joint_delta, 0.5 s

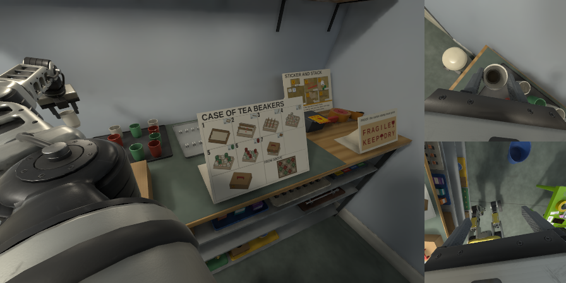R joints 139 45 -108 108 -53 98 -121, 355 -185 348, 0 0 -100, 0 -100 0, 110. L joints 87 114 -80 38 -107 67 25, -24 891 193, -8 51 -86, 99 15 0, 51. Torso joints 387. Base. Head 52 36. Camera 91 69 474, 50 64 -59, 79 -61 0

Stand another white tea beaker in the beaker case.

R502501501503502501502500 L500500500497500500498496 B617501515 E500500
